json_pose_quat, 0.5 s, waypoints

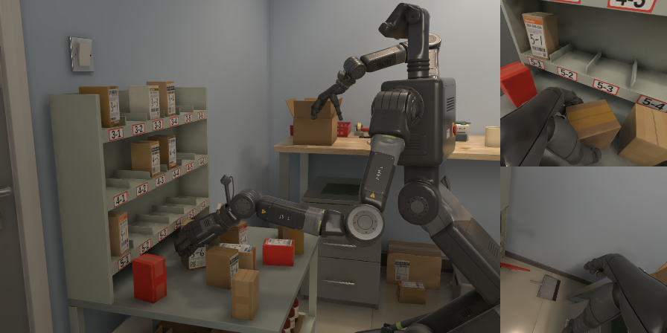R 416 -282 1070, 0 0 -100, 100 0 0, 96, tips 15 -12 123, 21 106 124, 4 106 125, -13 107 122, -28 104 102. L 502 498 769, 53 -36 -76, -55 -83 1, 67, tips 15 -5 125, 21 -86 125, 4 -86 125, -13 -85 121, -26 -83 111. Base. Camera -276 1476 1237, 51 -84 -19, -86 -51 -1
{"right": {"position": [0.416, -0.282, 1.070], "rotation": [0.000, -0.707, -0.707, -0.001], "gripper": 0.096, "thumb": [0.015, -0.012, 0.123], "index": [0.021, 0.106, 0.124], "middle": [0.004, 0.106, 0.125], "ring": [-0.013, 0.107, 0.122], "little": [-0.028, 0.104, 0.102]}, "left": {"position": [0.502, 0.498, 0.769], "rotation": [0.102, 0.899, -0.271, 0.328], "gripper": 0.067, "thumb": [0.015, -0.005, 0.125], "index": [0.021, -0.086, 0.125], "middle": [0.004, -0.086, 0.125], "ring": [-0.013, -0.085, 0.121], "little": [-0.026, -0.083, 0.111]}, "base": [0.000, 0.000, 0.000]}

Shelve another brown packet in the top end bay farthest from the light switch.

{"right": {"position": [0.416, -0.283, 1.070]}, "left": {"gripper": 0.052, "thumb": [0.015, -0.010, 0.125], "index": [0.021, -0.076, 0.125], "middle": [0.004, -0.077, 0.125], "ring": [-0.012, -0.078, 0.121], "little": [-0.027, -0.088, 0.109]}}
